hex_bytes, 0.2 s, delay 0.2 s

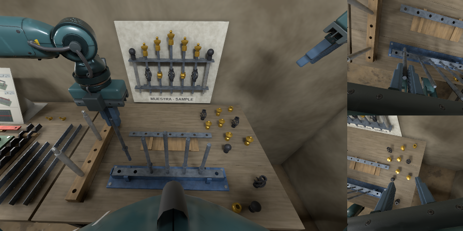R 376 144 379, -18 91 37, 91 0 42, 44. L -171 275 269, 0 100 1, 100 0 -2, 11. Base. Head 0 43. Camera 563, 0 69 73, 100 0 0

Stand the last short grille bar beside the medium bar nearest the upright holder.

80080080080080080099D78D844871800800800FEF800800800800800
